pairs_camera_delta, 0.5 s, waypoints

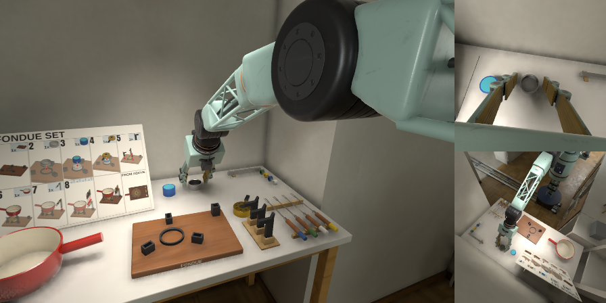R -128 109 977, -25 56 79, 93 -10 36, 76. Camera 1200, 3 -94 -34

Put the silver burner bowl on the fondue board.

position x=+0 y=+0 z=+1 rotation rx=-0.5 ry=+0.1 rz=-0.2 grip=-31
